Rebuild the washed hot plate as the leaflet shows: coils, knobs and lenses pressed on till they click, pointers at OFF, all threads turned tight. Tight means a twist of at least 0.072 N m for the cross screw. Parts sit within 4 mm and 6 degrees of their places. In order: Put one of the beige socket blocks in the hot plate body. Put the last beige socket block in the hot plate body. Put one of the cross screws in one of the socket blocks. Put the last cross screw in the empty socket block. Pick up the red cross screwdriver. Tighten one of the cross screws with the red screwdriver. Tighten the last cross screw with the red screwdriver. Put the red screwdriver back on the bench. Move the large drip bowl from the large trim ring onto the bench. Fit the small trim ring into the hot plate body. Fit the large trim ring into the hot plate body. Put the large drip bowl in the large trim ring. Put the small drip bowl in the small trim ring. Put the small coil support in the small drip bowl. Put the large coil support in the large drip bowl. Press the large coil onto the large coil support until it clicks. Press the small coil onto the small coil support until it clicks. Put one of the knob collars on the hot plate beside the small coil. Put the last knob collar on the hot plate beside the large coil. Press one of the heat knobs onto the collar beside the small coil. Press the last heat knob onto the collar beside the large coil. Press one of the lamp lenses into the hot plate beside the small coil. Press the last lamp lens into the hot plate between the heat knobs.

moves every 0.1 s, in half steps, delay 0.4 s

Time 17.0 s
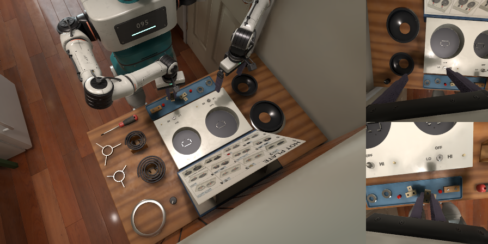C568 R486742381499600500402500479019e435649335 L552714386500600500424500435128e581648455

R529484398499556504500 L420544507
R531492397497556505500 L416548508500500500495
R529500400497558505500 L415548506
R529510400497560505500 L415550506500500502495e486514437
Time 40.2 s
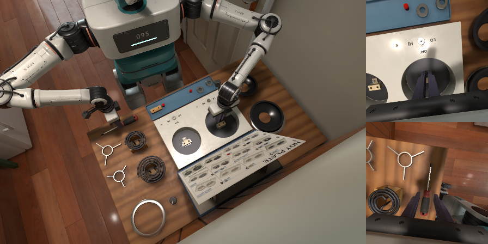C568 R421747349500600500452500588044e351654336 L544748353500600500588500548008e584663415

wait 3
L500506500
L502512498
L502516498
L500518500
L500512500
hold
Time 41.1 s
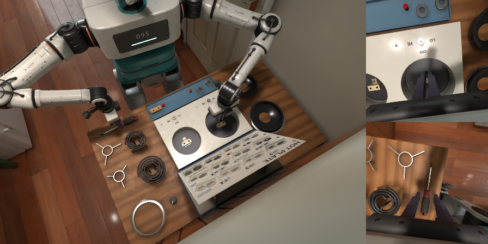C568 R421747349500600500453500588044e351654336 L544748353500600500588500548008e584663415

hold
R500510500
R500522500
R500530500
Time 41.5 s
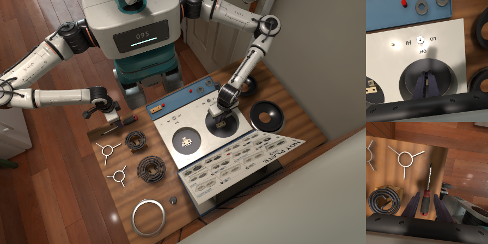C568 R421747349500600500453500588044e351654336 L544751353500600500588500547008e583665414

R500534500
R500536500
R500534500
R500522500
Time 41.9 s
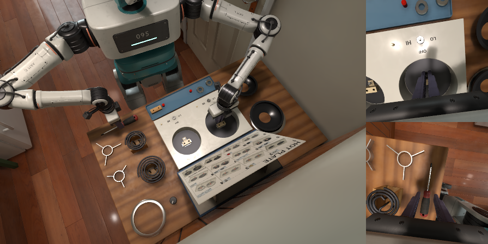C568 R421749349500600500453500588044e352655335 L544751353500600500588500547008e583665414

R500508500500500500495 L500502500500500500508
hold
hold
hold
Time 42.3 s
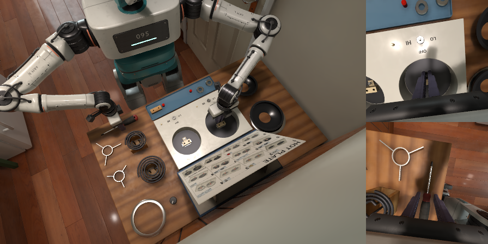C568 R421757349500600500453500588044e354659334 L544751353500600500588500547008e583665414

R500500500500500500495
hold
R500500500500500500495
hold
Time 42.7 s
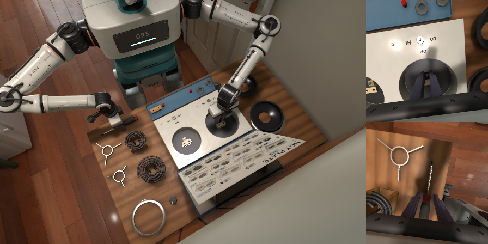C568 R420758349500600500453500588039e354659334 L544752353500600500588500547016e583665414

R500500500500500500495
hold
R500500500500500500495
hold
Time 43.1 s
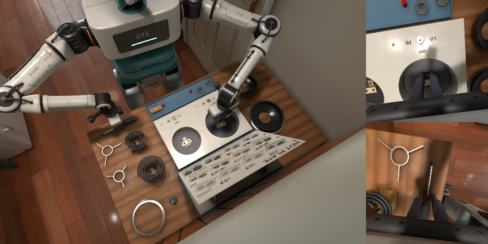C568 R420758349500600500453500588029e354659334 L544752353500600500588500547016e583665414

R500498500500500500495 L500498500
R500486500 L500482500
R504470499500500498500 L500464500
R518446496502502491500 L500450500
R536426494507504484500e477466517 L498442500498496502511e501490504
R559420489509504477500e490464508 L485432497496478511500e509474514
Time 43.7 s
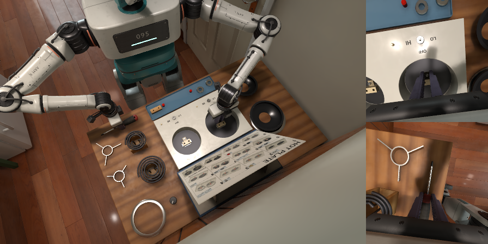C568 R420758349500600500453500588026e354659334 L544752353500600500588500547016e583665414

R579424485511504475500 L470424494494460522520
R590432483511504475500 L455418491496448529500
R596436479511504473500 L445414489499444533524
R598440479511504473500 L435412485501442535500
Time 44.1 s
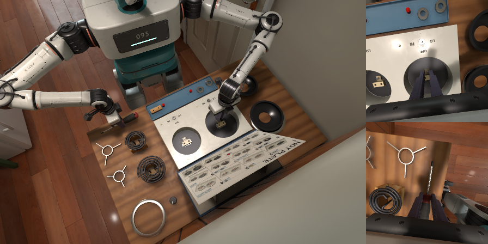C568 R425747348506600503454501589026e350655337 L544741353500600499587501549016e584662416

R600444478511504473500 L432414486504442536508
R602446478513506473500 L429416485506444540500
R602448478512506471500e534498478 L429418485511444541500e500484508
R600450478512504471500e537500480 L429420485515446542500e501482504
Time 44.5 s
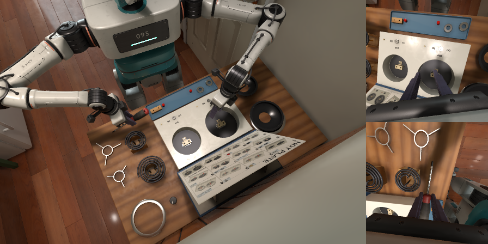C568 R444731344525596510457502590026e353650334 L535723351481598492562518576044e586656421

R594454480512504471500e537508482 L432422486518448543500
R574466484513504475500 L438430487520450545500
R549476489510504479500 L446440489521454542500
R523488495505504487500 L464460494517466533500
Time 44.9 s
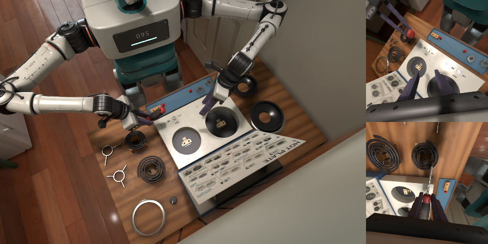C568 R469717339547586519461501592026e364649328 L517702347457589483511524596052e586652422

R508496498 L481480496511480522500
L493492497505490513500
hold
L498500500500500502500
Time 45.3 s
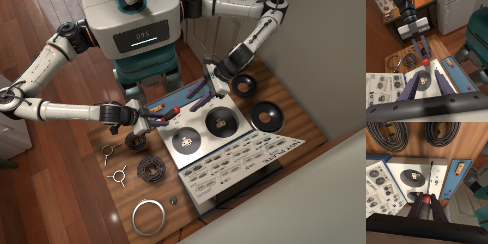C568 R483711336560576524463499593026e368651326 L506689345440576477474509596052e586651423

hold
hold
hold
L489512496
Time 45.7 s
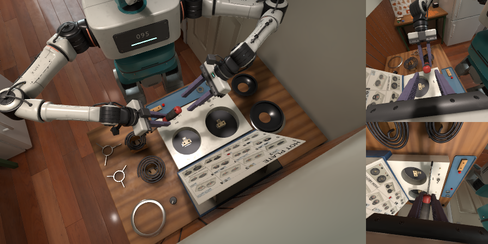C568 R484710336562575524464500593026e367652326 L503686344434571474464501593052e587652424

L476526491502500498500
R500500500 L462542486
L455550481
L451554480
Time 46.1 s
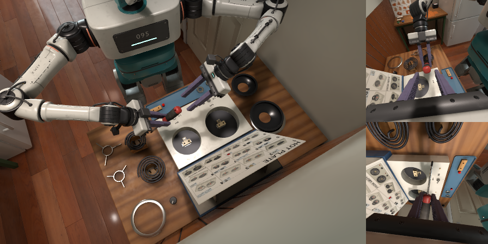C568 R484711336562575524464500593026e367652326 L503686344434570474464500593052e587653424

L453552480
L462540484
L473528487e488502474
L484516493
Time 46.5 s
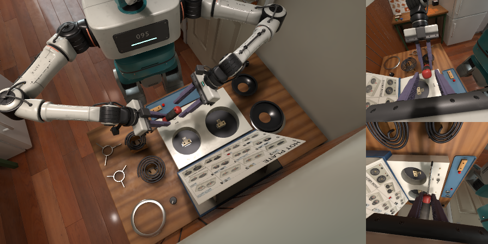C568 R484711336562575524464500593026e367652326 L492697340435571475464500593052e584656415

L493506497
hold
hold
L502500500500500500460
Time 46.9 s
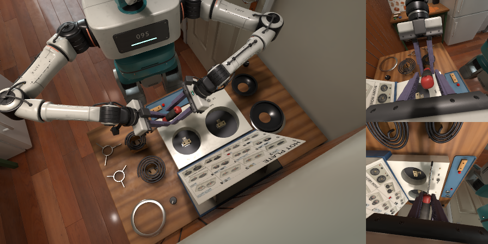C568 R484711336562575524464500593026e367652326 L486704337435571475464500593052e582657409

L502500500500500500460
L500500500500500500460
L500500500500500500460
L500500500500500500490
L500500500500500500490
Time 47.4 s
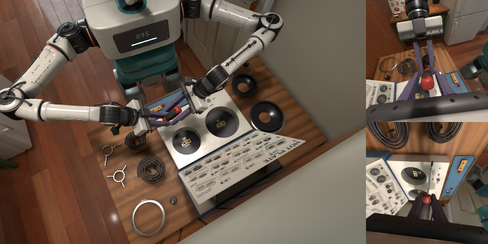C568 R484711336562575524464500593026e367652326 L486704337435571475464500593045e582657409

L500500500500500500490
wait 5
R500500502500498500519
hold
hold
L500500498
hold
hold
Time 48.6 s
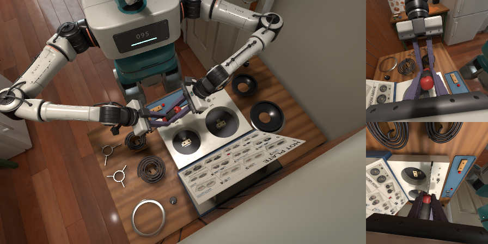C568 R484711336562575524464500593026e367652326 L486704337435571475464500593033e582657409

R493494497
R484480493
R475470489
R471466488
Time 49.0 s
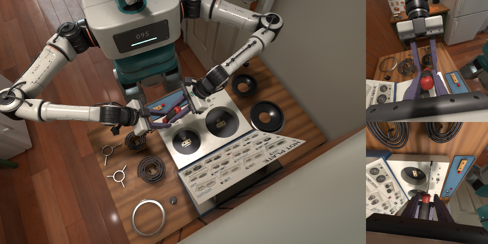C568 R484711337562575525463500593045e368652326 L486704337435571475464500593033e582657409

R469476488493494504500 L515498505503498493500
R467496489480484512500 L543496511510496479500
R458514485470472523500 L571492517516494470500
R440524478464462532500 L591490521518494468500
